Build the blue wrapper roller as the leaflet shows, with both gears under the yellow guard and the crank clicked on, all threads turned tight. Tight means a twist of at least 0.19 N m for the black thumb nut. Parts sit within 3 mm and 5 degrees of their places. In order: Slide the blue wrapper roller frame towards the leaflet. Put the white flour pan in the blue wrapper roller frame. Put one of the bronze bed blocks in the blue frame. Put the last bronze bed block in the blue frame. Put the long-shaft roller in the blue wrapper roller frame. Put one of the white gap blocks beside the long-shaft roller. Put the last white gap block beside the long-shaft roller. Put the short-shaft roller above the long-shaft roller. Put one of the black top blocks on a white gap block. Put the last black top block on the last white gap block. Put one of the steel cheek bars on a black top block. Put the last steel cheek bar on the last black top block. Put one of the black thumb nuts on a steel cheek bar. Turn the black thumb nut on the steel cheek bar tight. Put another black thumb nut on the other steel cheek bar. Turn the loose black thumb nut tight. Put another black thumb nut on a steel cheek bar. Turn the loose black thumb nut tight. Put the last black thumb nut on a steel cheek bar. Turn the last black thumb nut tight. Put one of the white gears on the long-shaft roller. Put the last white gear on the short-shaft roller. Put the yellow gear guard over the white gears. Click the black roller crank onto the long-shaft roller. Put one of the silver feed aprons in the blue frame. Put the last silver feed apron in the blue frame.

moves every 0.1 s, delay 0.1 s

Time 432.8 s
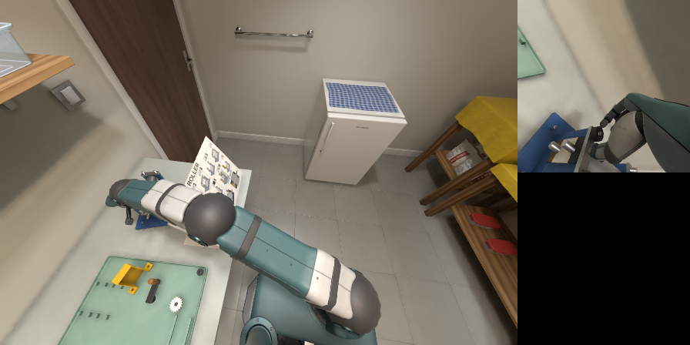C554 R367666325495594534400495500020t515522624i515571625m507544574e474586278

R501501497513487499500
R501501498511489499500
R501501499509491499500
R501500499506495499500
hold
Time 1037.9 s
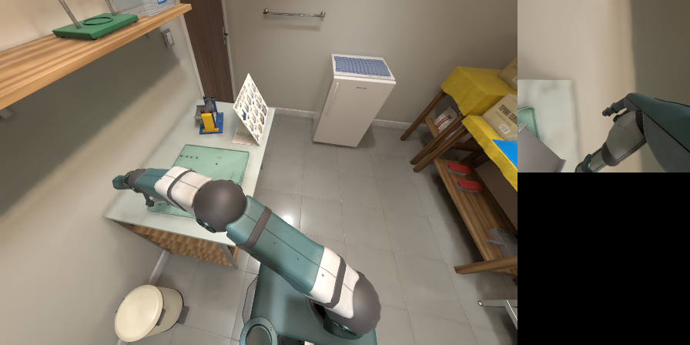C554 R369655345480578560402484487058t518493624i521599626m506535576e479581283

R505506505486511507500
R506506504486512508500
R506506504486512508500
R506506505486512507500
R506506505486511507500
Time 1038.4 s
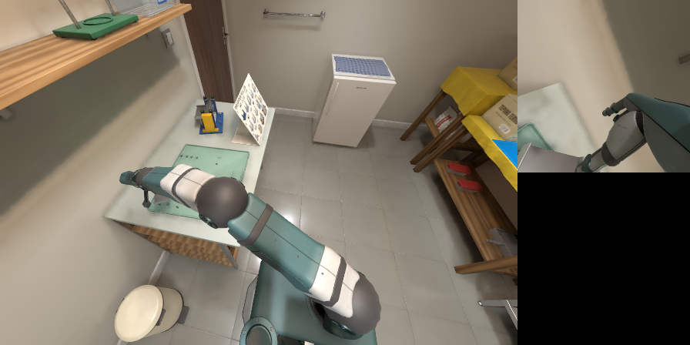C554 R371658347479588543405471513058t518493624i521599626m506535576e480581285

R506506505487511508500
R506506505487511508500
R506507505486512508500
R506507505486512508500
R506507505487511508500
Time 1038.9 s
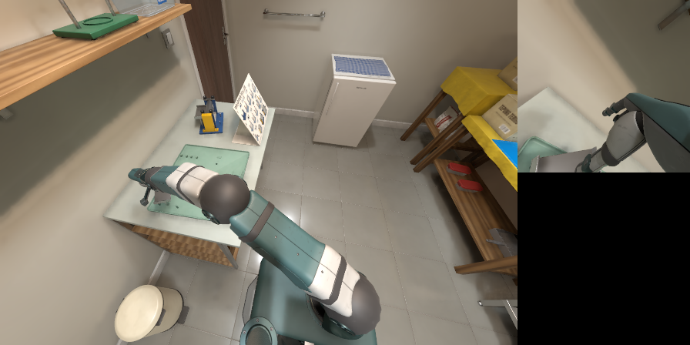C554 R374662349474593524415465540058t518493624i521599626m506535576e481582287

R506506505487511508500
R506507505487512508500
R506507505487512508500
R507507505487511508500
R507507505487512508500
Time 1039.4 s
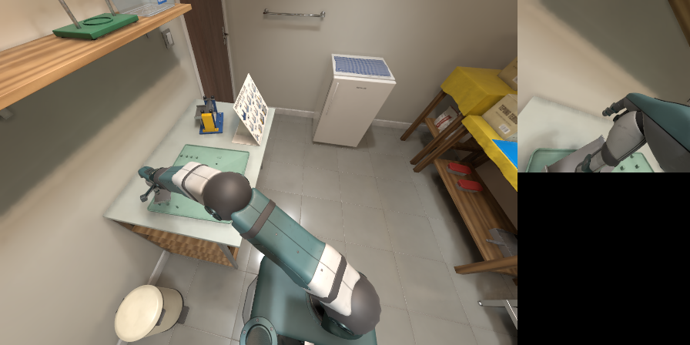C554 R376666351463593508431467565058t518493624i521599626m506535576e481583289

R507507504487512508500
R507507504487512508500
R506507504487512508500
R506508504487512509500
R507508505487512509500
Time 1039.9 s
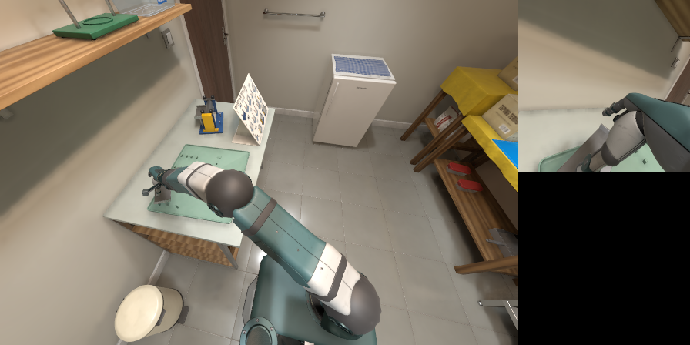C554 R379669352450587496452477584058t518493624i521599626m506535576e482583291

R507508505487511508500
R507508504488511508500
R506507503489510508500
R505506503491508506500
R503503502495505503500
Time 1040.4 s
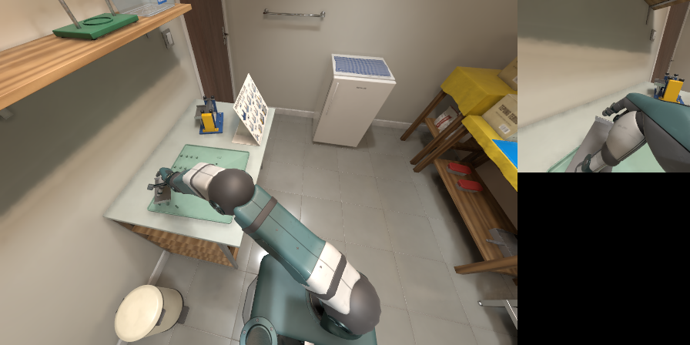C554 R382673354437576489472491595058t518493624i521599626m506535576e483584292

hold
hold
R501500500500500500500
hold
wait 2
R501510499501501503500
